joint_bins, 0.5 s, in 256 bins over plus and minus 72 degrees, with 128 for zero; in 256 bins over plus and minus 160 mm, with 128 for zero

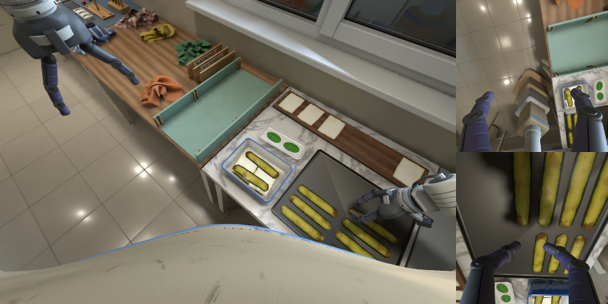R joints 73 87 -116 123 -42 -17 -24, 210 -415 81, 11 15 -98, -75 66 2, 37, tips 0 -27 146, 0 27 146. L joints 141 29 -127 104 -72 39 -75, 378 268 397, 0 0 -100, 61 -79 0, 126, tips 0 75 146, 0 -74 147. Torso joints 591. Base. Head 0 60. Camera 82 -2 663, 50 0 -87, 0 -100 0

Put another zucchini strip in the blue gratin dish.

118 133 122 109 147 139 106 75 128 128 128 128 128 128 128 128 128 128 128 128 128 255 128 128 128 128 128 128 128 128 128 128 128 128
